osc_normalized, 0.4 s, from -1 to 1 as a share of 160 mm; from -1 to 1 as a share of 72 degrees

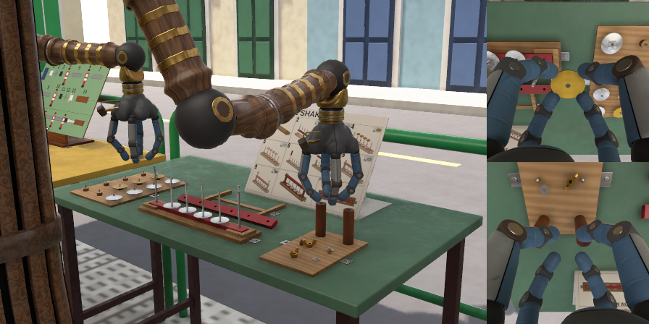R 537 -422 113, 0 0 -100, 71 70 0, 39, tips 0 -30 179, 29 0 179, 0 29 179, -29 0 179. L 406 158 154, 0 0 -100, -70 71 0, 45, tips 0 33 178, 32 0 178, 0 -32 178, -32 0 178. Base. Camera -557 -1135 520, 72 65 -24, 67 -74 -2

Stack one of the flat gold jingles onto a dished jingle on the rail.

[0.000, -0.005, -0.002, 0.000, 0.000, 0.000, 0.59, 0.000, 0.000, 0.000, 0.000, 0.000, 0.000, 0.000, 0.000, 0.000, 0.000, 0.000, 0.000, 0.063, -0.577, 0.002, 0.000, 0.000, 0.000, 0.69, 0.000, 0.000, 0.000, 0.000, 0.000, 0.000, 0.000, 0.000, 0.000, 0.000, 0.000, 0.000, 0.000, 0.000, 0.000]
